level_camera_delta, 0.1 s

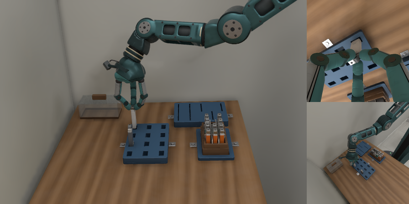R -99 584 1188, 0 100 0, 90 0 45, 9, tips 0 -14 152, 10 6 152, -11 7 152. Base. Camera 686, -2 44 90, 100 6 0

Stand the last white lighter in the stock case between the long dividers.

R517479495500500500491t500513493i483490489m517490489 B500500500
